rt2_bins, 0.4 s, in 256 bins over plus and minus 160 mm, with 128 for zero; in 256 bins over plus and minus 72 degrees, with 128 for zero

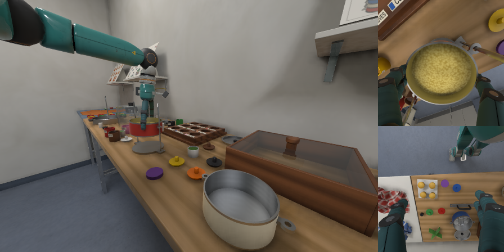R 289 -300 283, 0 0 -100, 0 100 0, 126, tips 0 -75 146, 12 74 147, -12 74 147. L 404 557 119, -7 8 -99, -58 -81 -3, 123, tips 0 71 146, 12 -69 147, -12 -70 146. Base. Head 46 14. Camera 173 67 229, 68 70 -25, 72 -70 0

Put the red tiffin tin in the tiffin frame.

0 128 128 128 128 128 128 0 128 128 128 128 128 128 128 128 128 128 129 89 128 128 128 36 128 128 128 128 128 128 128 128 128 128 128 128 128 128
